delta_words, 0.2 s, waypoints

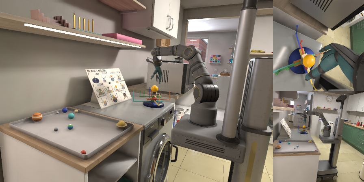R 159 148 1287, -30 93 -22, 75 37 55, 60, tips 13 -10 103, 13 88 104, 5 37 63. Base. Camera 348, 1 18 98, 100 -5 0

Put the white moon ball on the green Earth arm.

R right 23 away 3 tipaway 1 ccw 2 tipright 1 close 3t500501500i499498501m500500500
